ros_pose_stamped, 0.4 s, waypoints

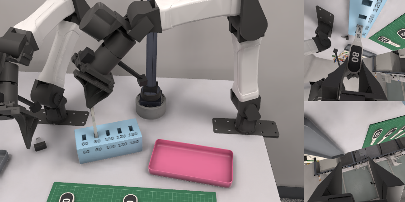R 291 -317 113, 79 14 -60, -8 99 11, 75. L 189 -138 187, 23 -66 -72, 94 33 0, 35. Camera 797 65 693, -77 -6 -63, -8 100 0
right_pose: {position: {x: 0.2909, y: -0.3167, z: 0.1133}, orientation: {x: -0.013, y: 0.895, z: 0.070, w: 0.440}}
right_gripper: {position: 0.0750}
left_pose: {position: {x: 0.1889, y: -0.1383, z: 0.1867}, orientation: {x: 0.534, y: 0.758, z: -0.217, w: 0.306}}
left_gripper: {position: 0.0353}

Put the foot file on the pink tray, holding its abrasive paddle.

left_pose: {position: {x: 0.1874, y: -0.1183, z: 0.2467}, orientation: {x: 0.533, y: 0.758, z: -0.218, w: 0.306}}
left_gripper: {position: 0.0337}
